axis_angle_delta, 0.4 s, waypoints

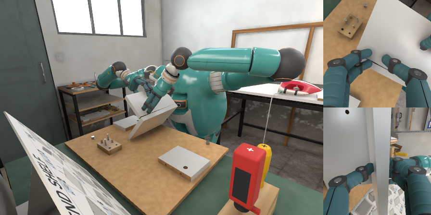R 369 19 194, 0 87 -50, -1 50 87, 11, tips 0 -12 143, 12 17 146, -12 16 147. L 434 90 175, 13 -59 -80, -90 -41 16, 17, tips 0 17 145, 12 -17 147, -12 -16 147. Base. Camera 874 567 391, -69 -64 -32, -67 74 -3

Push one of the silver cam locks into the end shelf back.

right position: 0.0 0.0 0.2; rotation: 0.99 -0.10 0.04 0.6; gripper: 0.0; thumb: 0.0 2.3 -1.2; index: 0.0 -2.5 -1.2; middle: 0.0 -2.4 -1.2
left position: 0.0 -0.3 -0.4; rotation: 0.49 -0.87 -0.06 0.4; gripper: 1.7; thumb: 0.0 0.1 0.1; index: 0.0 0.0 0.0; middle: 0.0 0.0 0.0
